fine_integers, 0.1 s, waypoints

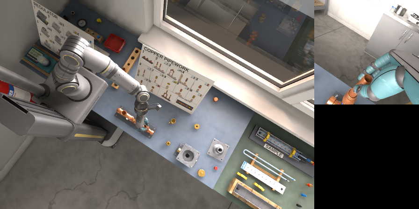R 79 -426 187, -1 -35 -94, -100 -3 2, 9, tips 14 28 105, 18 49 106, 3 50 106. Base. Camera 38 -504 1176, 17 9 -98, 53 -85 2
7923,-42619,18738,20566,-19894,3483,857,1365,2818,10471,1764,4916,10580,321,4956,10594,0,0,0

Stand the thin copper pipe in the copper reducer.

7887,-42646,18028,20567,-19892,3478,0,1306,3209,10350,1796,4665,10435,358,4731,10431,69,56,-1
